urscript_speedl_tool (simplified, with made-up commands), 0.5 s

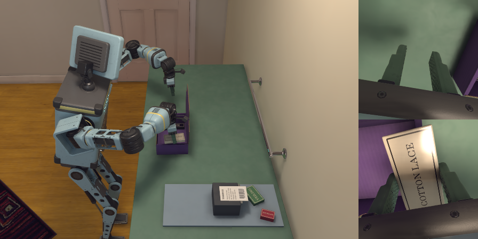R -40 1311 1424, 14 99 1, 14 -1 -99, 56. L -51 1292 1835, 13 99 -2, 2 -2 -100, 34. Base. Camera 1435, -1 64 77, 100 1 0

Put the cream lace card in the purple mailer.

right: speedl(in_tool([0.014, -0.230, 0.011, -0.03, -0.01, 0.19]), a=5)
right: rq_move(133)
left: speedl(in_tool([0.000, 0.000, 0.000, 0.00, 0.00, 0.00]), a=5)
left: rq_move(176)
set_base([0.000, 0.000, 0.000])
